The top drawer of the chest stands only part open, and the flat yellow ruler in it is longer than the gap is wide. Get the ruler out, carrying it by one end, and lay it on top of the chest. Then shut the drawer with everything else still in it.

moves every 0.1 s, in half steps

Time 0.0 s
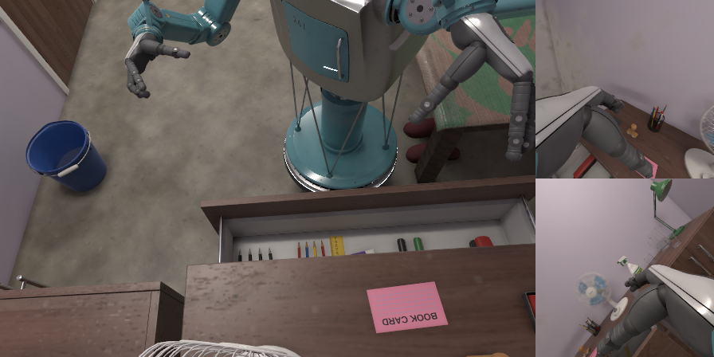C561 R431634390577493436436499423096t515488623i521606624m504606625e436686488 L550600319461565435416504554096t515512623i521394624m504394625e617584368

hold
R506506491502498506500
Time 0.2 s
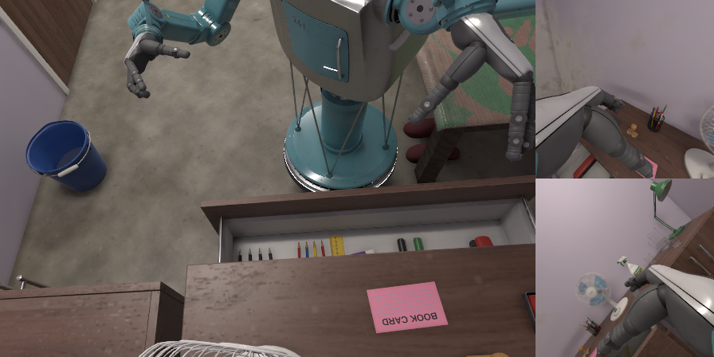C561 R431634390577493437436499423096t515488623i521606624m504606625e436686488 L550600319461565435416504554096t515512623i521394624m504394625e617584368

R514516479502498513500
R524526465504496522500
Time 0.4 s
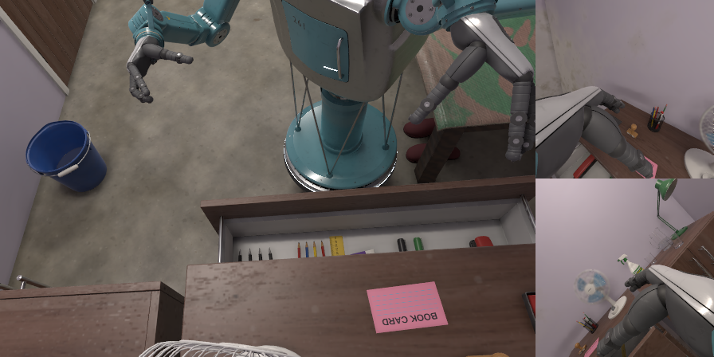C561 R434636387578499437437496422096t515488623i521606624m504606625e435685487 L550600319461565435416504554096t515512623i521394624m504394625e617584368

R532536453507494530500
R538540447509494536500
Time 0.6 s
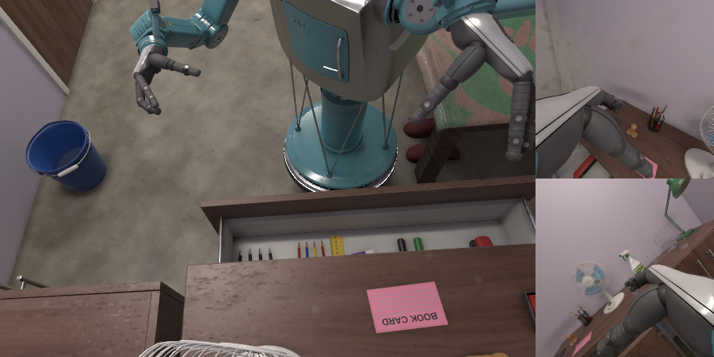C561 R437641381579510440440491420096t515488623i521606624m504606625e434685485 L550600319461565435416504554096t515512623i521394624m504394625e617584368

R539542446508494537500
R539542446508494537500
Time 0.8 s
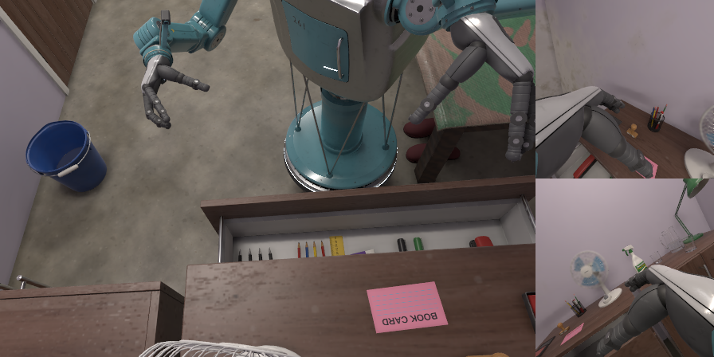C561 R442646376578522442444485419096t515488623i521606624m504606625e433684481 L550600319461565435416504554096t515512623i521394624m504394625e617584368

R538542444508494537500
R540542443508494537500e501492452
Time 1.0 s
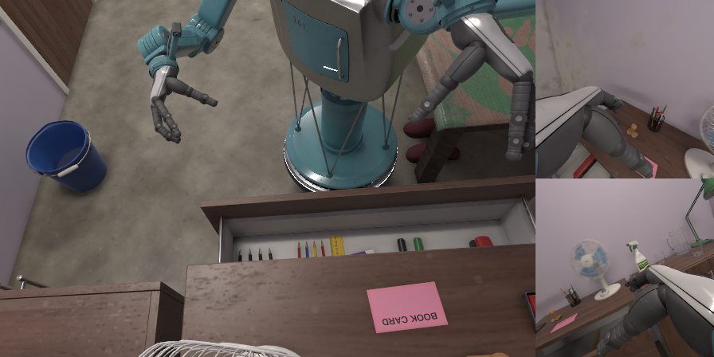C561 R445649371577531444447481417096t515488623i521606624m504606625e432682477 L550600319461565435416504554096t515512623i521394624m504394625e617584368

R541542444509494536500
R542540446509494536500
